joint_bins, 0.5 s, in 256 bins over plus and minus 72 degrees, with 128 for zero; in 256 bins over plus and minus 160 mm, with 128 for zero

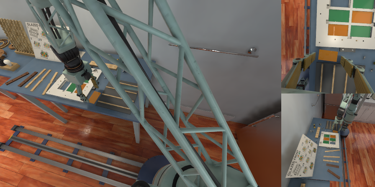R joints -60 43 104 0 32 -25, 414 671 923, 0 1 -100, 100 -9 0, 114. Torso joints 164. Base. Camera 49 227 1582, 55 14 -82, 24 -97 0

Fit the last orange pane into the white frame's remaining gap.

128 129 128 128 127 126 165 128 128 128 128
